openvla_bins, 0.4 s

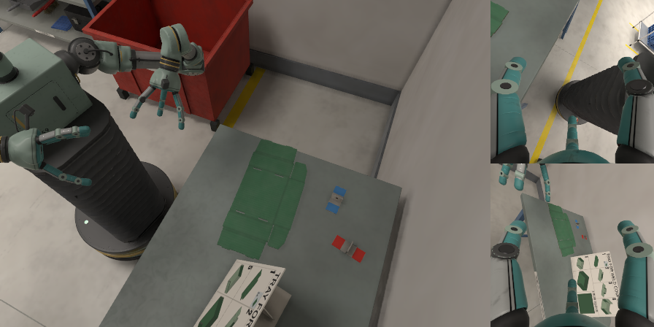R -393 -36 786, 89 -3 45, 39 53 -75, 142, tips 0 -82 147, 71 41 147, -71 41 147. L -271 -145 1008, -27 92 27, -72 -1 -69, 142, tips 0 82 147, 71 -41 147, -71 -41 147. Base. Camera 1867, -4 -50 -87

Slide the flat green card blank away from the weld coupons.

128 128 128 128 128 128 255 128 128 128 128 128 128 128 128 128 136 129 124 169 100 101 255 128 128 128 128 128 128 128 128 128 128 128 128
